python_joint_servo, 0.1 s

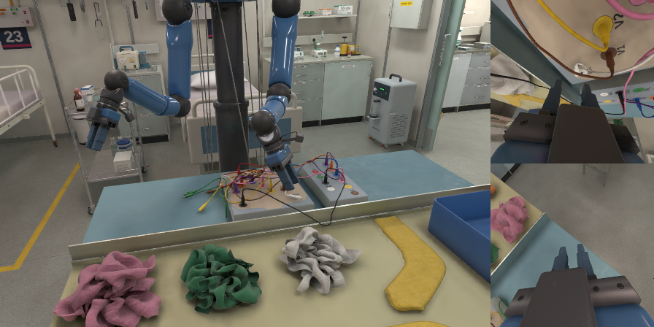R joints 42 3 122 0 -88 0, 432 -531 254, 45 -40 -80, -66 -75 0, 21. L joints -26 20 75 -27 -89 -103, 576 85 106, 29 36 -89, -79 62 0, 40. Torso joints 837. Base. Camera 1483 -239 630, -89 17 -42, 20 98 -3
right.servo_j([0.729, 0.056, 2.127, -0.001, -1.540, -0.003])
right.gripper.move(0.021)
left.servo_j([-0.456, 0.357, 1.302, -0.470, -1.551, -1.794])
left.gripper.move(0.040)
torso.move(0.837)
base.move(0.000, 0.000, 0.000)

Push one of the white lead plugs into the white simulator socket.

left.servo_j([-0.524, 0.345, 1.297, -0.617, -1.547, -1.724])
